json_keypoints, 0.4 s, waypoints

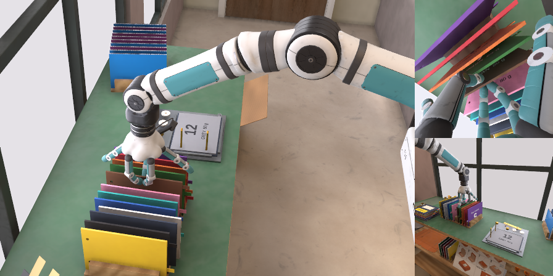R 761 -64 150, 0 0 -100, -4 100 0, 11, tips 0 -13 146, 113 -36 129, 8 11 146, -8 11 146, -112 -37 130. Base. Camera 462 920 1076, 11 -78 -61, -98 -19 6
{"arm": {"points": [761.2, -64.3, 270.4, 761.4, -79.2, 150.3, 760.1, -48.3, 150.5], "thumb": [0.0, -13.0, 146.1], "index": [112.7, -36.4, 129.1], "middle": [8.0, 11.1, 146.3], "ring": [-8.2, 10.9, 146.2], "little": [-111.6, -36.5, 130.3]}, "base": [0.0, 0.0, 0.000]}

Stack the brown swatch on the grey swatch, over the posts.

{"arm": {"points": [761.1, -64.6, 270.0, 761.0, -73.9, 149.9, 760.1, -53.9, 150.1], "thumb": [0.0, -7.1, 146.5], "index": [112.5, -36.2, 129.3], "middle": [5.0, 7.1, 146.3], "ring": [-4.6, 6.2, 146.5], "little": [-112.6, -36.5, 129.3]}, "base": [0.0, -0.2, 0.000]}
